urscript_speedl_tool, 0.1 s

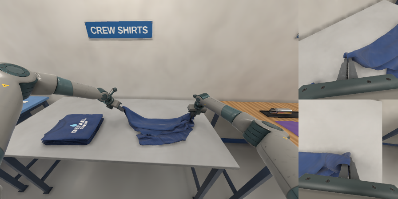R 378 588 685, 3 94 34, 100 -1 -7, 4. L -230 501 683, 28 82 50, 88 0 -48, 4. Base. Head 4 30. Camera 1431, 0 51 86, 100 0 0

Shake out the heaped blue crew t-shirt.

speedl(in_tool([0.000, 0.000, 0.000, 0.00, 0.00, 0.00]), a=5) # right
rq_move(255) # right
speedl(in_tool([0.000, 0.000, 0.000, 0.00, 0.00, 0.00]), a=5) # left
rq_move(255) # left
set_base([0.000, 0.000, 0.00])
set_head([0.00, 0.00])
